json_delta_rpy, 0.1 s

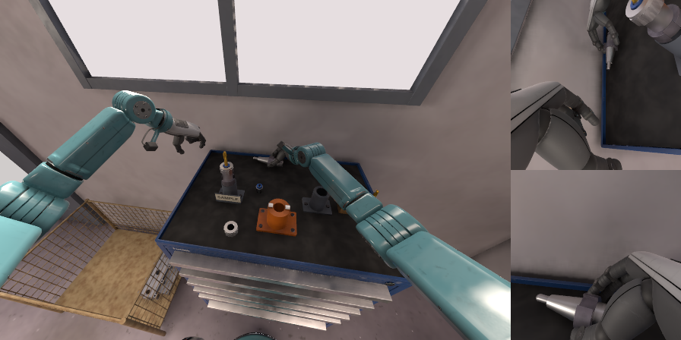R 707 -45 28, 19 64 -75, 96 -27 0, 44, tips 15 15 125, 21 73 126, 4 75 126. L 627 250 136, 31 20 -93, -55 84 0, 34, tips 15 -13 124, 15 -81 125, 6 -43 74. Base. Camera 131 3 479, 75 3 -66, 4 -100 0

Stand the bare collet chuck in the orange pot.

{"right": {"grip": 0.26, "thumb": {"thumb_x": 1.0, "thumb_y": 7.6, "thumb_z": -2.0}, "index": {"index_x": -0.5, "index_y": -5.4, "index_z": -1.1}, "middle": {"middle_x": 0.0, "middle_y": -2.6, "middle_z": -0.6}}, "left": {"grip": 0.35}}
